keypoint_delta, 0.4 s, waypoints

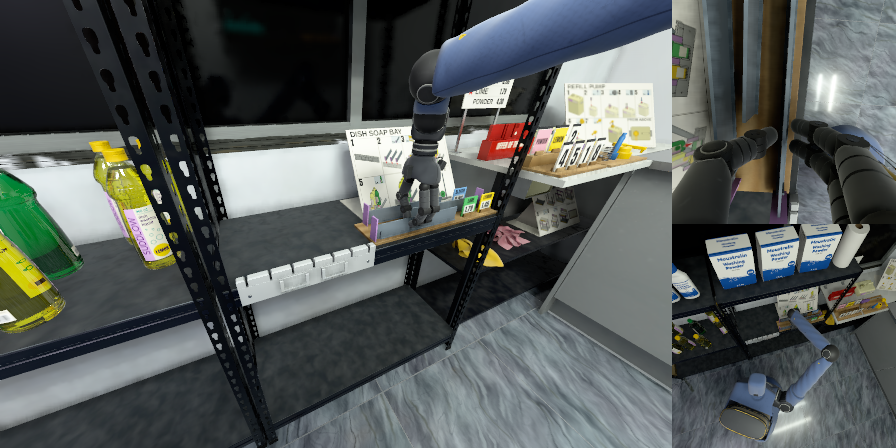R 220 295 576, 0 100 0, 40 0 -91, 15, tips 0 -20 176, 15 18 178, -15 18 178. Base. Head 14 29. Camera 348, 0 48 88, 100 0 0

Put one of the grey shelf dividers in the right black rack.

R500503500500500500500500500i500500500m500500500 B500500499
